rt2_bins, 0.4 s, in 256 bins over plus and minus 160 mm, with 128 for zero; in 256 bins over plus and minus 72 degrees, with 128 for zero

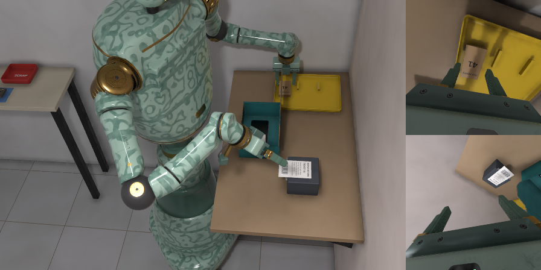R 449 -89 332, 51 39 -76, -84 40 -36, 110. L 231 514 55, 1 -1 -100, 91 42 1, 57. Base. Camera 827 -888 1424, -41 53 -74, 85 52 -10

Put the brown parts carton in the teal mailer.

0 128 128 128 128 128 128 0 127 127 105 128 128 128 122 128 128 128
